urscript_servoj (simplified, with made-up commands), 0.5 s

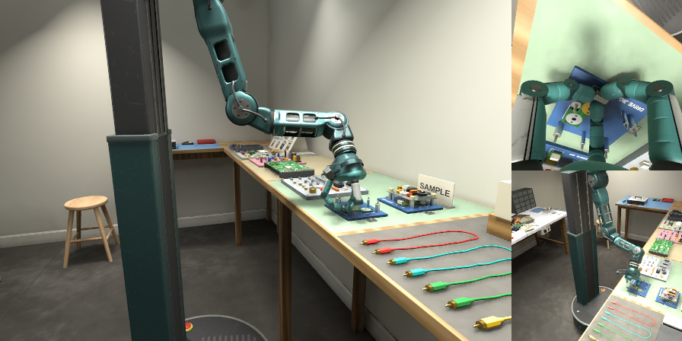R joints 6 9 77 -40 -76 -101, 440 -113 -1, 0 -2 -100, -20 98 -2, 11, tips 0 -12 134, 13 7 136, -13 7 136. Torso joints 811. Base. Camera 154 -867 277, 5 98 -20, 100 -6 -2
servoj([0.1116, 0.1584, 1.3509, -0.7052, -1.3228, -1.7655])
rq_move(236)
set_thumb([0.000, -0.012, 0.134])
set_index([0.013, 0.007, 0.136])
set_middle([-0.013, 0.007, 0.136])
set_torso([0.811])
set_base([0.000, 0.000, 0.0000])

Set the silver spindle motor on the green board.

servoj([0.1082, 0.1512, 1.4033, -0.6988, -1.3561, -1.7959])
rq_move(227)
set_thumb([0.000, -0.016, 0.135])
set_index([0.014, 0.008, 0.136])
set_middle([-0.014, 0.008, 0.136])
set_base([0.000, 0.000, -0.0003])
